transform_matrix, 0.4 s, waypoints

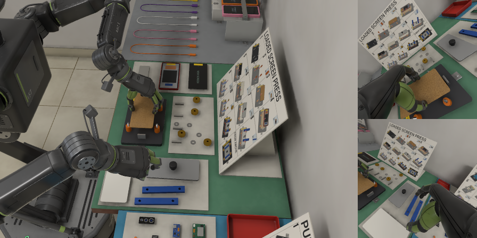R 467 -297 154, -7 33 -94, 98 20 0, 76, tips 15 2 124, 24 92 126, 6 92 126, -10 40 66, -21 39 59. L 450 -5 73, 0 1 -100, -100 0 0, 58, tips 15 -9 125, 24 -80 125, 6 -82 125, -10 -42 58, -22 -41 52. Base. Camera 607 -860 934, -3 69 -73, 100 6 1
right matrix: -0.186 0.980 -0.068 0.467 0.924 0.198 0.326 -0.297 0.333 -0.002 -0.943 0.154; gripper: 0.076; thumb: 0.015 0.002 0.124; index: 0.024 0.092 0.126; middle: 0.006 0.092 0.126; ring: -0.010 0.040 0.066; little: -0.021 0.039 0.059
left matrix: 0.001 -1.000 0.001 0.450 -1.000 -0.001 0.006 -0.005 -0.006 -0.001 -1.000 0.073; gripper: 0.058; thumb: 0.015 -0.009 0.125; index: 0.024 -0.080 0.125; middle: 0.006 -0.082 0.125; ring: -0.010 -0.042 0.058; little: -0.022 -0.041 0.052
base: 0.000 0.000 0.000

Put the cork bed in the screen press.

right matrix: -0.185 0.980 -0.068 0.467 0.924 0.197 0.327 -0.298 0.334 -0.003 -0.943 0.153; middle: 0.006 0.093 0.126; ring: -0.010 0.040 0.067
left matrix: 0.001 -1.000 -0.001 0.450 -0.999 0.000 -0.042 -0.006 0.042 0.001 -0.999 0.069; gripper: 0.043; thumb: 0.016 -0.015 0.125; index: 0.024 -0.078 0.125; middle: 0.006 -0.080 0.125; ring: -0.010 -0.042 0.057; little: -0.021 -0.041 0.053
